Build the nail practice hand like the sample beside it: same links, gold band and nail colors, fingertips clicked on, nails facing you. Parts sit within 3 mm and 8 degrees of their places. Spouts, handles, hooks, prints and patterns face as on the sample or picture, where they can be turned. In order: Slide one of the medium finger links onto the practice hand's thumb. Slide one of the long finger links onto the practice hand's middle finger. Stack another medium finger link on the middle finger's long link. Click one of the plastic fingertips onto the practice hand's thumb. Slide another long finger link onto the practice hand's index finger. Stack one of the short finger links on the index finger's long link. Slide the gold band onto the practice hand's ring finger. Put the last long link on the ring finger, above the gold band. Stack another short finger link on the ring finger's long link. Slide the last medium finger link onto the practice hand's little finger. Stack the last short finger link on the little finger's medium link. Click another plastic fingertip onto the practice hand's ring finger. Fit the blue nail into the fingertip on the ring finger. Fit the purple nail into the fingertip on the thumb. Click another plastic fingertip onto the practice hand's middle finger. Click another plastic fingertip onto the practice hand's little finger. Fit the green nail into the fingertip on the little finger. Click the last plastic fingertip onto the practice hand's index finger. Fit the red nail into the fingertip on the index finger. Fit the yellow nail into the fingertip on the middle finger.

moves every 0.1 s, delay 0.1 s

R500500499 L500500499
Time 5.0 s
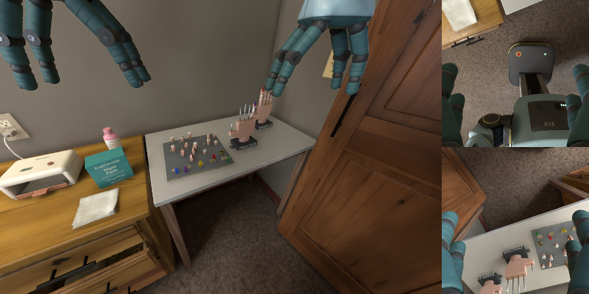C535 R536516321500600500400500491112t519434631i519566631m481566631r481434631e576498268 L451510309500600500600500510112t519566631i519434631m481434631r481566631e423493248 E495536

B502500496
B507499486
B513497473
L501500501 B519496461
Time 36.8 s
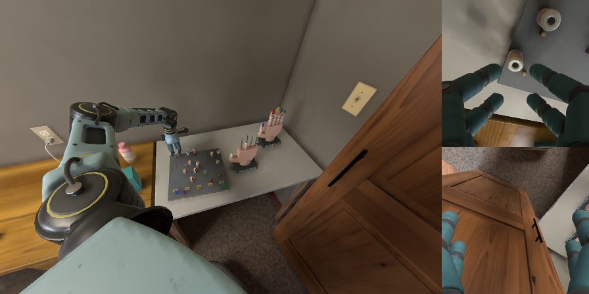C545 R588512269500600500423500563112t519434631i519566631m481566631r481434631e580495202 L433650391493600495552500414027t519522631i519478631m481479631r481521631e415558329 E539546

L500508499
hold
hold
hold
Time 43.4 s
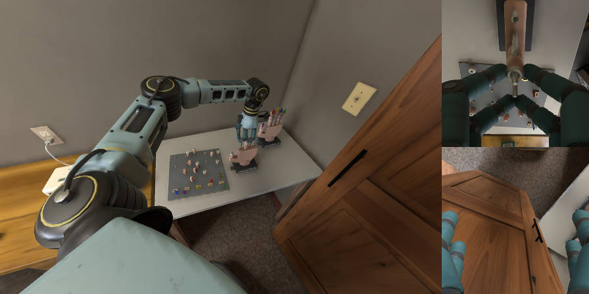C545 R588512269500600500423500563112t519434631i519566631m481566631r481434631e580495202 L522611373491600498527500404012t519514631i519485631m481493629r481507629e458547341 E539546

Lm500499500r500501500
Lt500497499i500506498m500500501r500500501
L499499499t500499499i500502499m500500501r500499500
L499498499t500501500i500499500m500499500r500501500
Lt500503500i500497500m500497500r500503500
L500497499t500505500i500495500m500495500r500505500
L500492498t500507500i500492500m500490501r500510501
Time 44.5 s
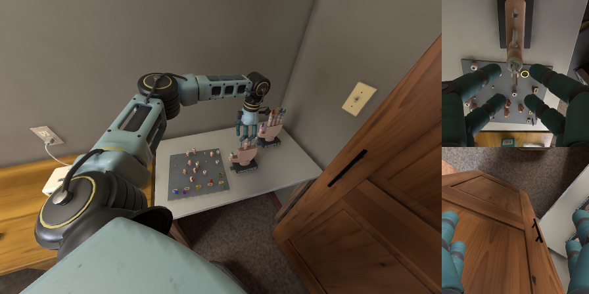C545 R588512269500600500423500563112t519434631i519566631m481566631r481434631e580495202 L521606373491600498527500404027t519522631i519478631m481481630r481519630e458546340 E539546

L485493497499503501500
L471509495499505502500e477500500
L459520493499508503500
L449527491499510504500m500499500
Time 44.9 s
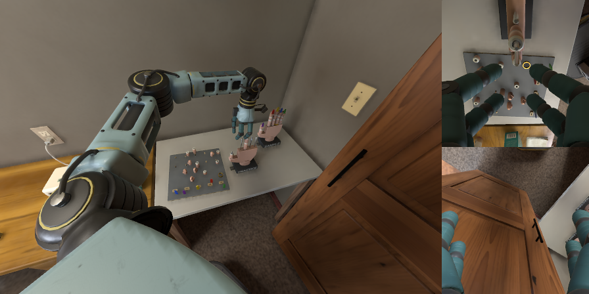C545 R588512269499600500423500563112t519434631i519566631m481566631r481434631e580495202 L515604372489599497523500403027t519522631i519479631m481479631r481521631e453544340 E539546

L444530491499511505500r500501500
L442532491499512506500
L442533490499512506500
L442533490499512506500
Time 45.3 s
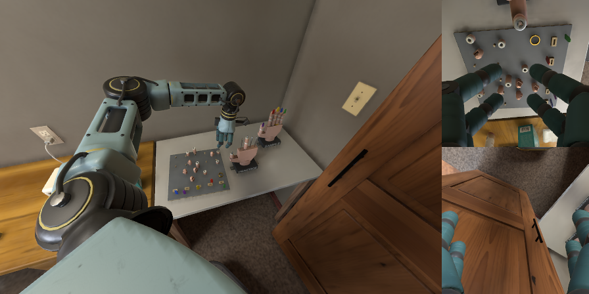C545 R588512269499600500423500563112t519434631i519566631m481566631r481434631e580495202 L496615369483599499510500400027t519522631i519479631m481479631r481521631e438547339 E539546

L442533490500512505500
L442532490500512505500
L442533489500512506500
L442532490500512506500
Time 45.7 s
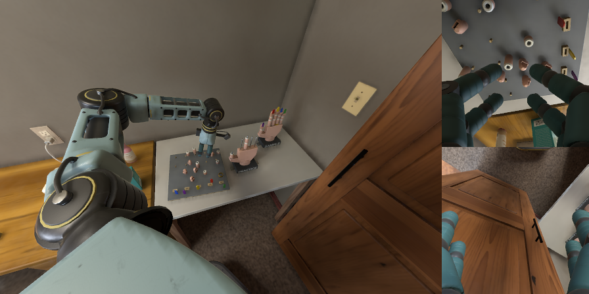C545 R588512269499600500423500563112t519434631i519566631m481566631r481434631e580495202 L475627367478597501495500400027t519522631i519479631m481479631r481521631e423552334 E539546

L443533490501511506500
L446533490501511505500
L450534490501510505500
L462530493501507503500
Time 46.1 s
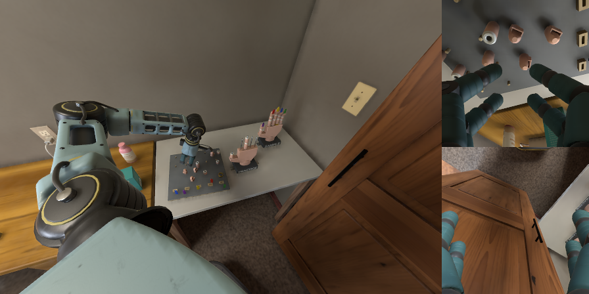C545 R588512269499600500423500563112t519434631i519566631m481566631r481434631e580495203 L456638364472596506481500402027t519522631i519479631m481479631r481521631e411556326 E539546

L476525495500504502500
L489515497
L496507498
hold
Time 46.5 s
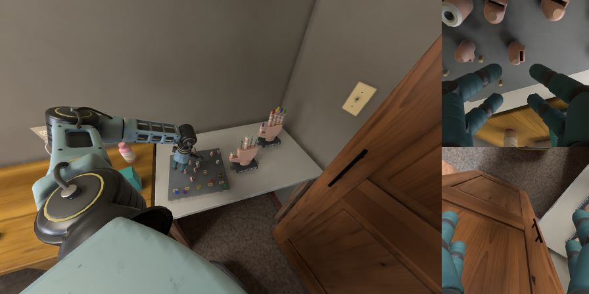C545 R588512269500600500423500563112t519434631i519566631m481566631r481434631e580495203 L448647362470595507476500403027t519522631i519479631m481479631r481521631e407557323 E539546

hold
hold
hold
hold
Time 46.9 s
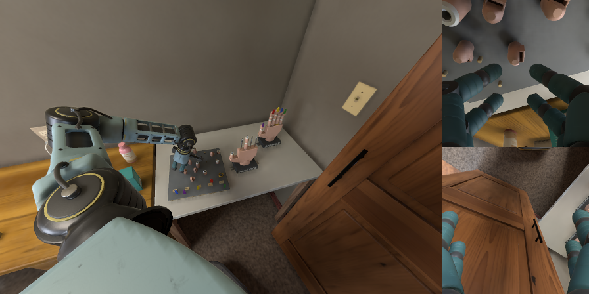C545 R588512269500600500423500563112t519434631i519566631m481566631r481434631e580495203 L447647362470595507476500403027t519522631i519479631m481479631r481521631e407558323 E539546

L501498499
hold
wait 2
L500506498501499500500i500499500m500499500r500501500
L500513498
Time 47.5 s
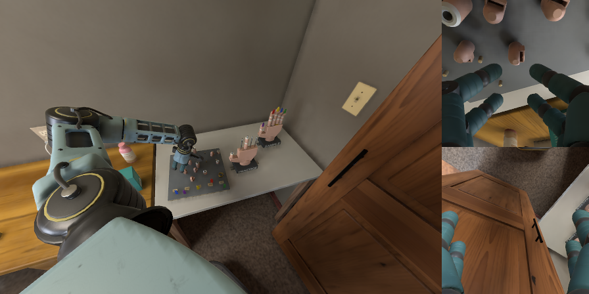C545 R588512269500600500423500563112t519434631i519566631m481566631r481434631e580495203 L448647362470595507477500403027t519522631i519479631m481479631r481521631e407557323 E539546

L500517498
L500516499
L499511498
L500505499
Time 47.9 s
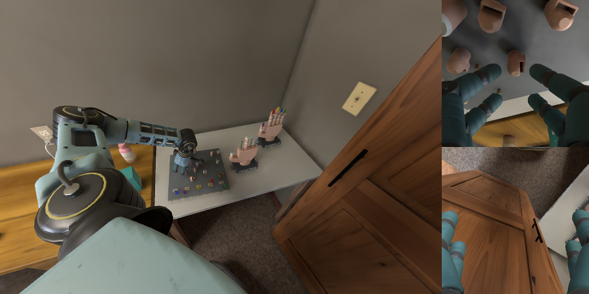C545 R588512269500600500423500563112t519434631i519566631m481566631r481434631e580495203 L447652362470595507477500403027t519522631i519478631m481478631r481522631e409558324 E539546

hold
hold
hold
L500500499t500495500i500504500m500505500r500495500
L500501499
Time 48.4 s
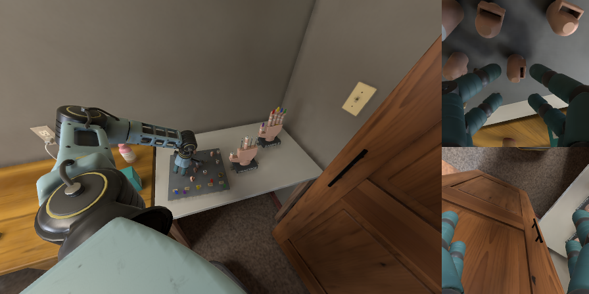C545 R588512269500600500423500563112t519434631i519566631m481566631r481434631e580495203 L447653362470595507477500403027t519522631i519478631m481478631r481522631e410558325 E539546

Lt500495500i500504500m500505500
L500501498t500495500i500504500m500505500r500495500
Lt500495500i500504500m500505500r500495500
Lt500495500i500504500m500505500
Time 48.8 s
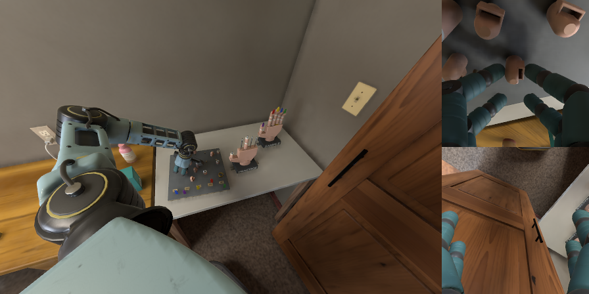C545 R588512269500600500423500563112t519434631i519566631m481566631r481434631e580495203 L447654362470595507477500403017t519516631i519482631m481484631r481517631e410558325 E539546

L500499499t500501500i500499500m500505500r500495500
Lm500505500r500495500
Lm500505500
Lm500505500r500495500
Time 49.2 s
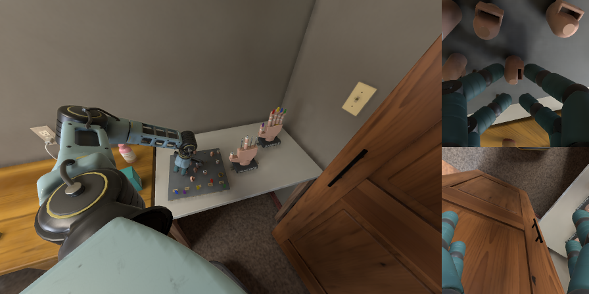C545 R588512269500600500423500563112t519434631i519566631m481566631r481434631e580495203 L447654362470595507477500403018t519516631i519481631m481489631r481511631e410558325 E539546

Lm500505500r500495500
Lm500505500
Lt500498500i500502500m500501500r500499500
L500498499t500489496i500516495m500514493r500486493
L500493499t500495500i500505500m500502500r500496500
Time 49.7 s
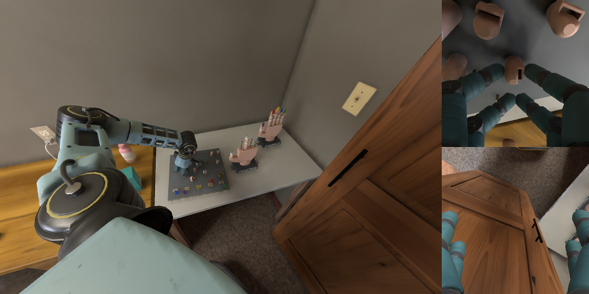C545 R588512269500600500423500563112t519434631i519566631m481566631r481434631e580495203 L447654362470595507477500403018t519516631i519481631m481493632r481508631e410558325 E539546

L501486499t500494498i500508497m500509496r500491496
L504476499500498500500t500486493i500522490m500522487r500479488
L509469500500497500500t500478487i500535479m500534475r500468476
L522466501500494500500t500477487i500536478m500535474r500466475
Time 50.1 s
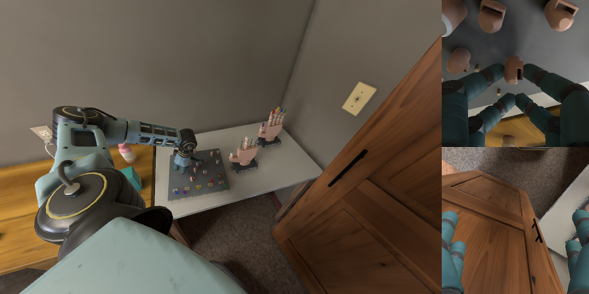C545 R588512269500600500423500563112t519434631i519566631m481566631r481434631e580495203 L448650362470595507478500402014t519513631i519483631m481495631r481506631e408558324 E539546

L534466503500491500500
L546467504500488500500
L553466505500486500500i500536478
L557466505500485500500e543490528
